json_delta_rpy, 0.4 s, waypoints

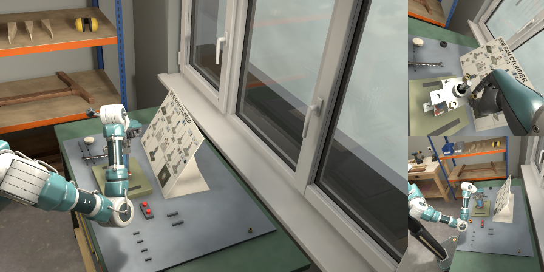R 565 -150 1005, 4 0 -100, 100 9 4, 1, tips 15 36 125, 16 59 125, 7 45 70, -10 41 62, -22 41 56. Base. Camera -525 -884 1920, 77 30 -56, 40 -92 6

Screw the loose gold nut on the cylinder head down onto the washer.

{"arm": {"position": {"x": 0.2, "y": 0.3, "z": 0.3}, "rotation": {"roll": 0.0, "pitch": 0.5, "yaw": 0.0}, "grip": 0.07, "thumb": {"thumb_x": -5.6, "thumb_y": -2.9, "thumb_z": 0.1}, "index": {"index_x": 5.6, "index_y": 3.8, "index_z": -0.1}, "middle": {"middle_x": 0.0, "middle_y": -0.1, "middle_z": -0.9}, "ring": {"ring_x": -0.1, "ring_y": 0.0, "ring_z": -0.7}, "little": {"little_x": 0.7, "little_y": 0.1, "little_z": -0.8}}, "base": {"forward": -0.1, "left": -0.1, "turn_left": 0.0}}
